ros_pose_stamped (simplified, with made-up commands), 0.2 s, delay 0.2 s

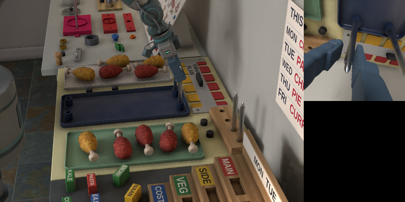R 699 -220 138, 36 -13 -93, 34 94 0, 22. Camera 77 -1534 912, 31 80 -52, 93 -38 -2
pose: {position: {x: 0.6985, y: -0.2201, z: 0.1375}, orientation: {x: 0.170, y: 0.967, z: -0.032, w: 0.189}}
gripper: {position: 0.0218}

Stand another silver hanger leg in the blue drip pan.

pose: {position: {x: 0.6983, y: -0.2196, z: 0.1449}, orientation: {x: 0.170, y: 0.967, z: -0.032, w: 0.190}}
